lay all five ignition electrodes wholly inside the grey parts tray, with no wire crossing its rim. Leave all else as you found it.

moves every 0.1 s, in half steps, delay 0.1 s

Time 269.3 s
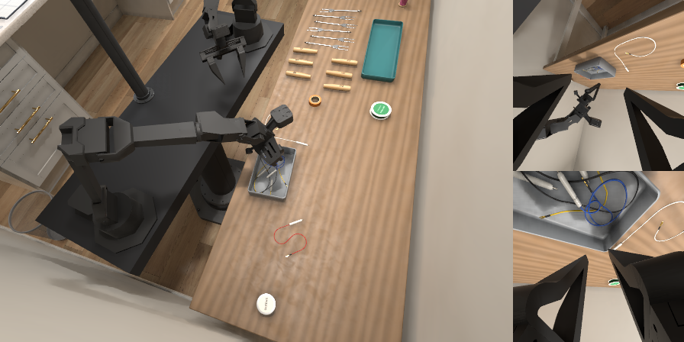C562 R502684362547587518461502592026 L466666420530565430591503542066

R554494563491558476500
R554496567495560469500
R554504569499558462500
R552514569503554457500
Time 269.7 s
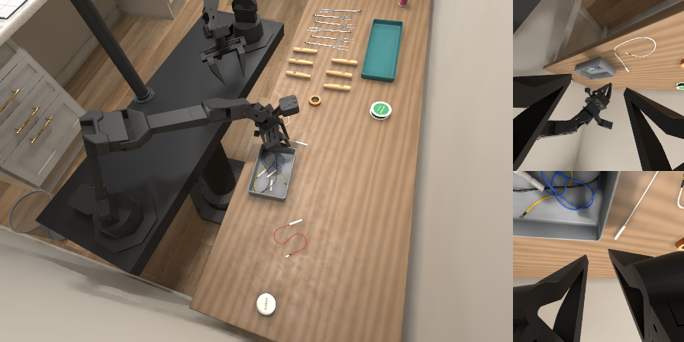C562 R510686371559581496496507600026 L466666420530565430591503542066

R547524563505546458500
R543530557506536460500
R534526544506526466500
R525514533504516474500
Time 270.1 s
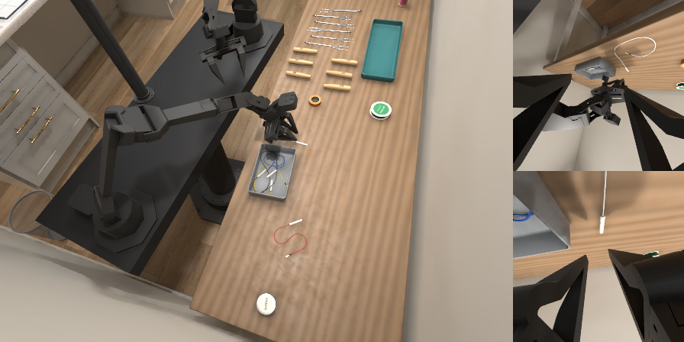C562 R516693379571568483521502598026 L466666420530565430591503542066

R517500520503508482500
R512488510
hold
hold
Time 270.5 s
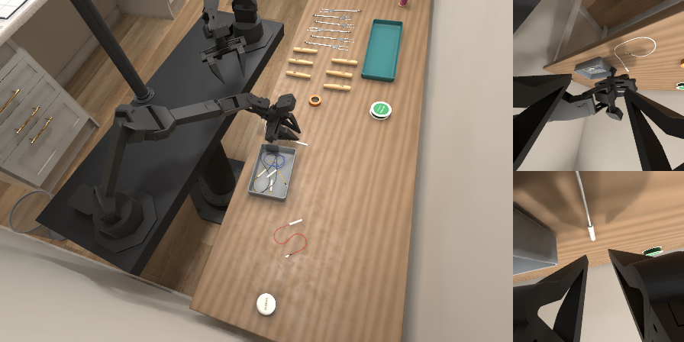C562 R517695381574564481525500597026 L466666420530565430591503542066

hold
R518498495
R529516486502500494500
R535528484
R531528487
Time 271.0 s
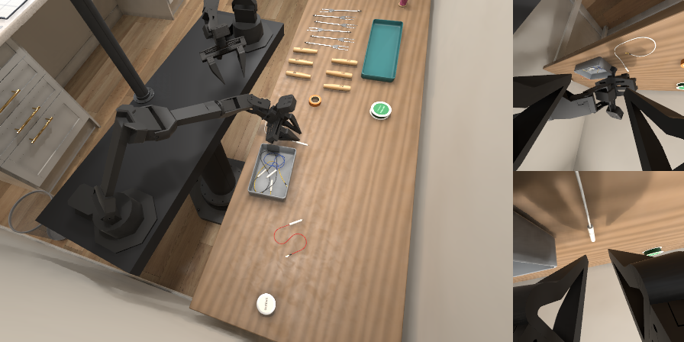C562 R518698380574564481525500597026 L466666420530565430591503542066

R523520495
R515512500
R510502501
R508494502501500496500
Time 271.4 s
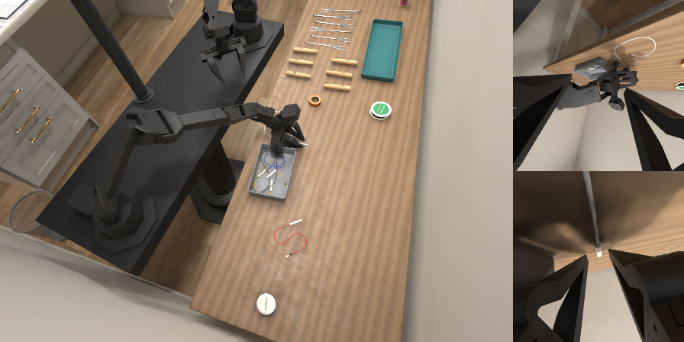C562 R520704378574564480525500597026 L466666420530565430591503542066

hold
hold
R506492500501500498474
hold
hold
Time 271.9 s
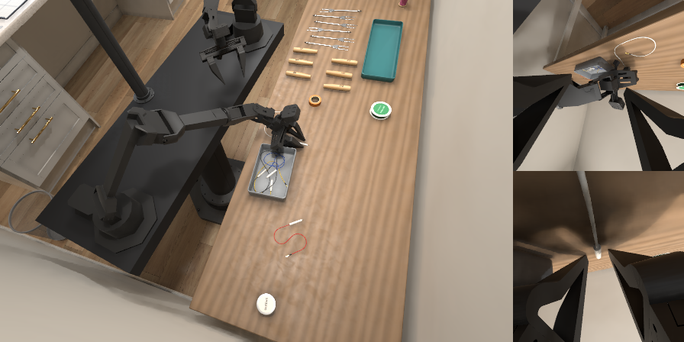C562 R521704379575563481525500597006 L466666420530565430591503542066

hold
hold
hold
R507458498504502493500
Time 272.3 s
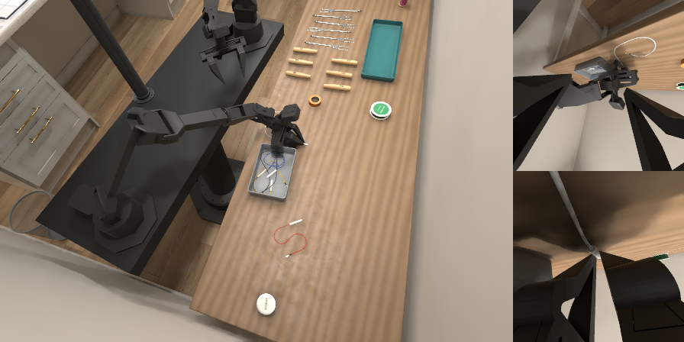C562 R521704379575563481525500597006 L466666420530565430591503542066

R509422499507502490500
R506386495509500486500
R502346492511500485500
R504302493514498481500
R508278496516494482500
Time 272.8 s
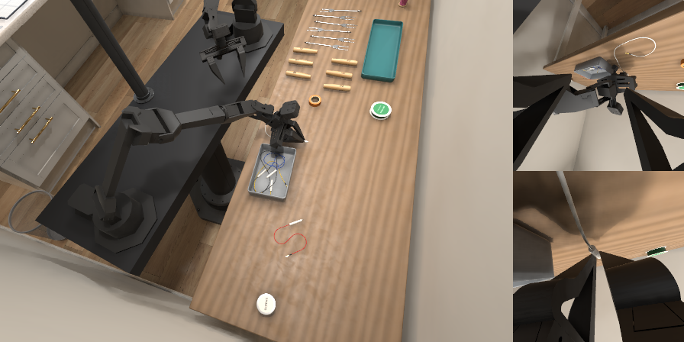C562 R521694379576562483524497597006 L466666420530565430591503542066

R507270498517490486500
R506266500518484491500
R505264497518480491500
R502262494518474491500
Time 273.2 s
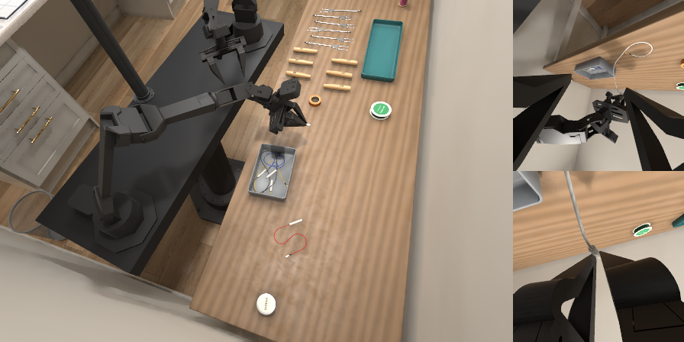C562 R521670379577563492516494598006 L466666420530565430591503542066

R496260492518468489500
R488258490519462485500
R483258488519458481500
R480260485517456474500
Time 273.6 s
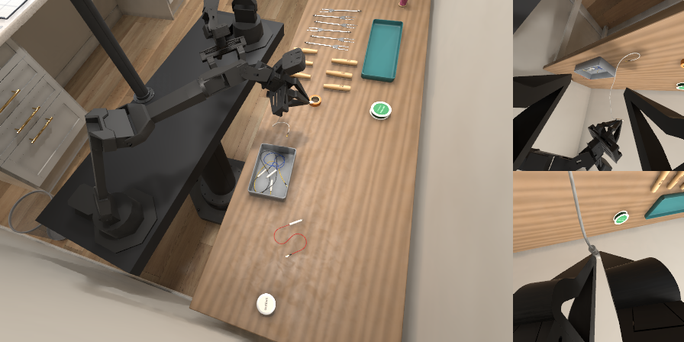C562 R522644379577563510496488599006 L466666420530565430591503542066

R474264481514454469500
R468272475511452466500
R461292463507450464500
R457320451503450465500
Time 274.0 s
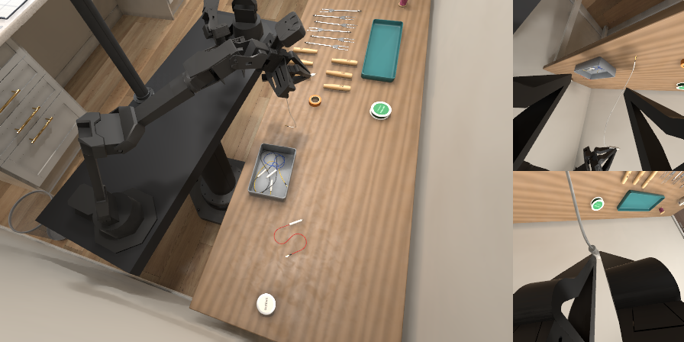C562 R520620377577555533468488594006 L466666420530565430591503542066

R454362439501452469500
R452400433498454474500
R451426428499458477500
R449446427500462479500
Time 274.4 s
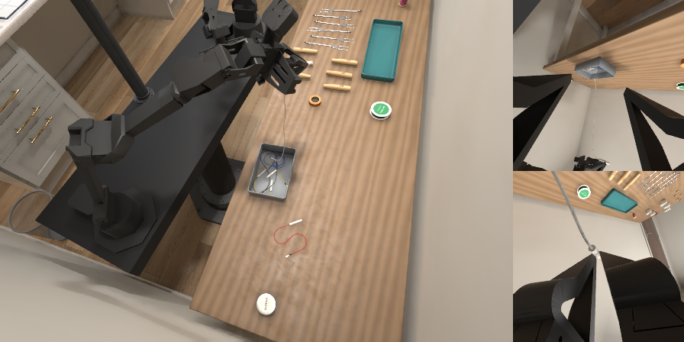C562 R516610369571548551444496582006 L466666420530565430591503542066

R451450428502468480500
R450448432504474480500
R452448441504482480500
R455450448505488483500
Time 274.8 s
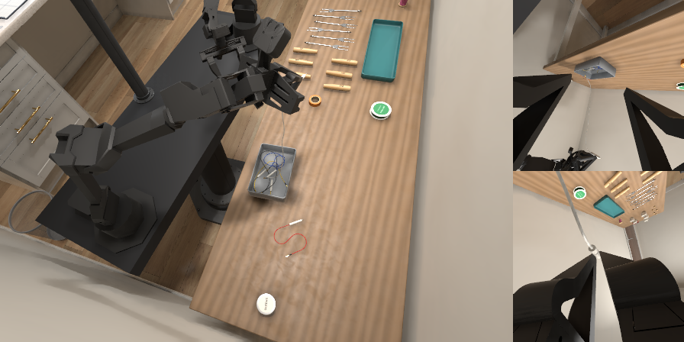C562 R513610358565544562431500572006 L466666420530565430591503542066

R461452458505492485500
R465454464
R469456473
R471456480
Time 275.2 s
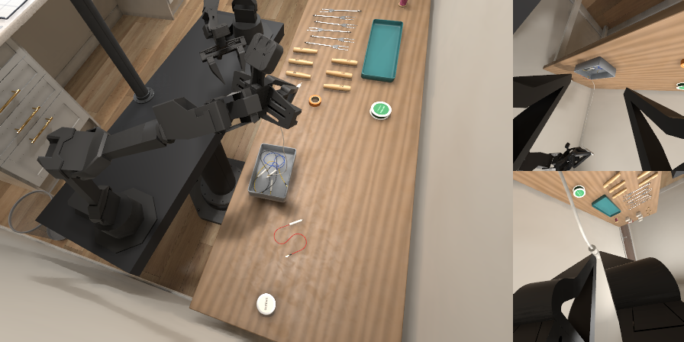C562 R511609353564541565429501570006 L466666420530565430591503542066

hold
R475454494501502490500
hold
hold
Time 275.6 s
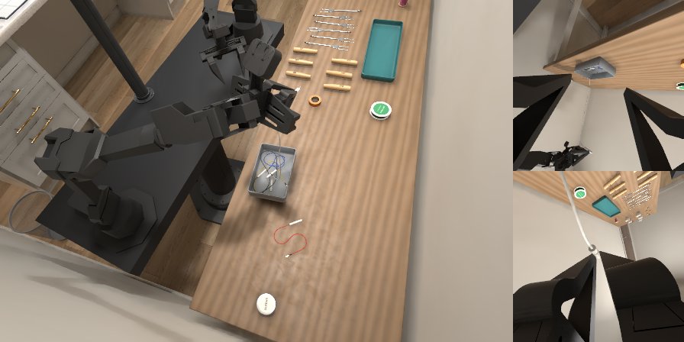C562 R510610351564541565429500570006 L466666420530565430591503542066

hold
hold
hold
hold
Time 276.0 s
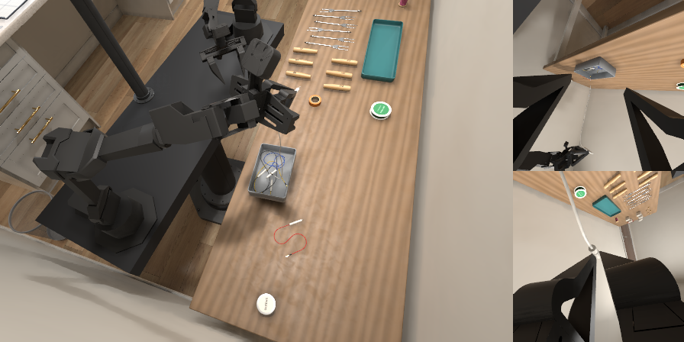C562 R510610351564541565429500570006 L466666420530565430591503542066

hold
hold
hold
hold
